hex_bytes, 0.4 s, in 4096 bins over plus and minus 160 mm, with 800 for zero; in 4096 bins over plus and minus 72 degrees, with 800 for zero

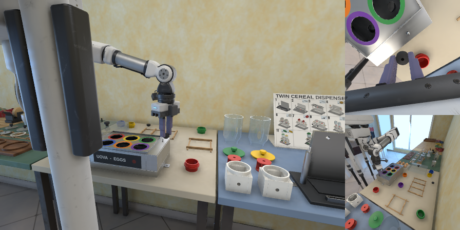R -23 227 650, -1 100 0, 66 1 76, 25. Base. Camera 370, 0 23 97, 100 -1 0

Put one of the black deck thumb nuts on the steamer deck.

9868F28527FC7FD6DCFFF800800800
